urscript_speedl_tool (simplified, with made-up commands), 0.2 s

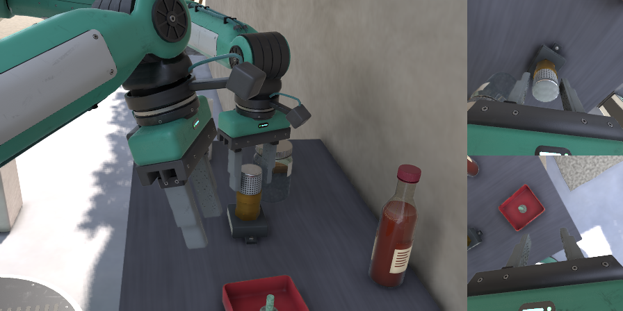R -19 294 441, 30 95 -8, -22 -1 -98, 51. L 47 400 730, 0 100 0, -87 0 -50, 50. Base. Camera 495, 2 44 90, 100 -4 0

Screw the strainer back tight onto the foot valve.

right: speedl(in_tool([0.000, 0.000, 0.000, 0.00, 0.00, 0.00]), a=5)
right: rq_move(138)
left: speedl(in_tool([0.002, 0.001, 0.000, 0.00, 0.00, -1.52]), a=5)
left: rq_move(182)
set_base([0.000, 0.000, 0.00])
